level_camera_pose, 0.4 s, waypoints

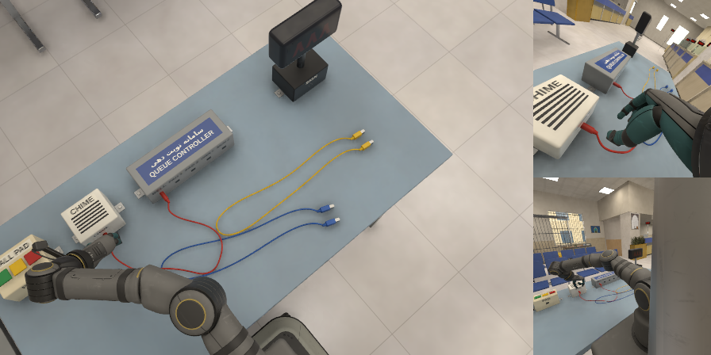R -381 1081 231, -16 96 23, 83 0 56, 15, tips 13 20 105, 13 58 105, 5 37 62. Base. Camera 1183, 0 94 35, 100 0 0
R405770308484596523583500556015t500500500i500500500m500500500 B500500500

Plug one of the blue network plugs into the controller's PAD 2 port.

R405770308484596523583500556007t500504499i500495499 B498456500
